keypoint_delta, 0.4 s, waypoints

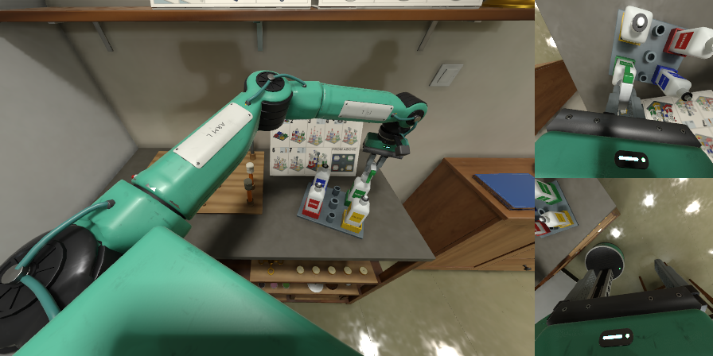R 512 195 88, 0 100 0, 87 0 -49, 110. L 359 421 455, 0 100 0, -93 0 36, 16. Base. Head 29 46. Camera 1488, 0 72 70, 100 0 0

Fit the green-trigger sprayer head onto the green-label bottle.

R500500500500500501500500501 L500501500527501506470501493 B500500500
